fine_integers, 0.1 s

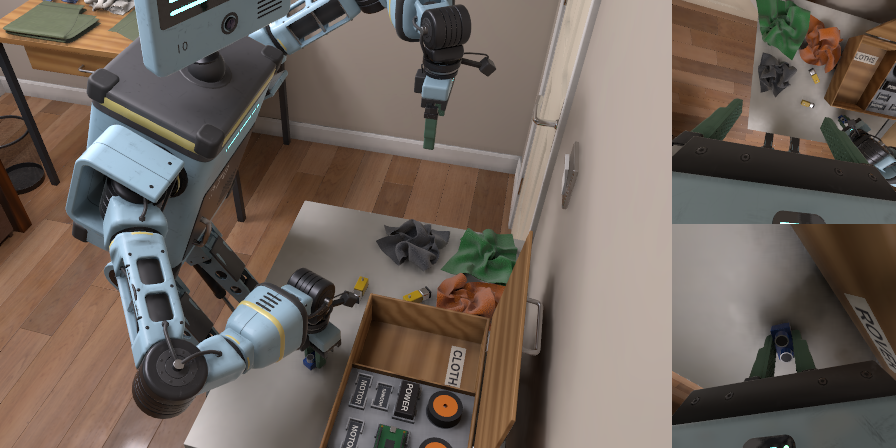R 370 -238 17, 0 1 -100, 88 -47 0, 23. L 522 110 385, 0 0 -100, 0 -100 0, 110. Base. Camera 643 -932 1096, -22 69 -69, 96 29 -2
36983,-23755,1664,-26939,-16077,-69,2302,52234,10979,38530,31414,6,-2,11000,0,0,0

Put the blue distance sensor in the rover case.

37203,-23793,3564,-26948,-16068,-73,2,52224,10982,38541,31411,3,3,11000,1,-2,0
